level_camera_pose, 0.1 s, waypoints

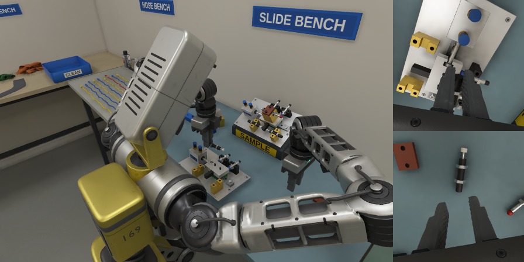R 269 573 536, 0 100 0, -74 0 -67, 28. L 10 527 713, 2 100 0, 64 -1 77, 11. Base. Camera 659, -3 55 83, 100 6 0
R567643384500600500426500433028 L502632428502600500564499577011 B500500500

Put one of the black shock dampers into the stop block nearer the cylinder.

L488640423501600500577500563000
